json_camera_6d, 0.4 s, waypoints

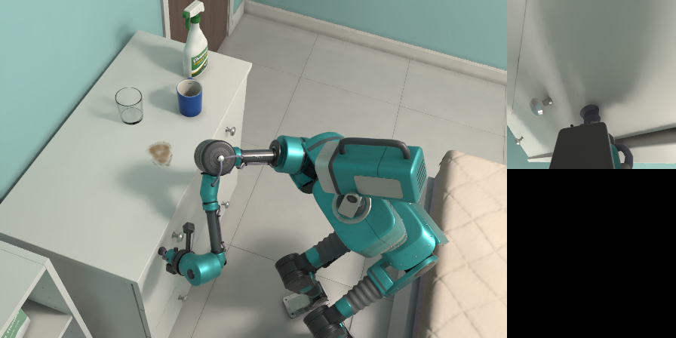R -266 228 1399, -72 -17 68, -70 11 -71, 40. Camera 1405, 8 -60 -80
{"arm": {"position": [-0.266, 0.228, 1.399], "rotation": [-0.041, 0.979, 0.198, -0.697, 0.114, -0.708], "gripper": 0.040}}

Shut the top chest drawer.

{"arm": {"position": [-0.263, 0.227, 1.396], "rotation": [-0.045, 0.980, 0.192, -0.699, 0.106, -0.707], "gripper": 0.040}}
